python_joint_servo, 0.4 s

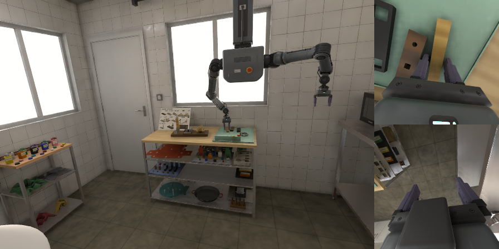R joints 78 126 -106 110 -63 -2 72, 100 -639 338, 0 0 -100, 0 -100 0, 94. L joints 27 18 -48 47 -67 -42 105, 361 195 24, -26 -6 -96, -23 97 0, 41. Torso joints 763. Base. Camera -1780 -101 655, 91 33 -25, 33 -94 -7
right.servo_j([1.355, 2.199, -1.854, 1.914, -1.096, -0.032, 1.259])
right.gripper.move(0.094)
left.servo_j([0.470, 0.315, -0.838, 0.829, -1.170, -0.726, 1.830])
left.gripper.move(0.041)
torso.move(0.763)
base.move(0.000, 0.000, 0.000)

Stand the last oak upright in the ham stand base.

left.servo_j([0.469, 0.316, -0.837, 0.833, -1.172, -0.727, 1.832])
left.gripper.move(0.001)
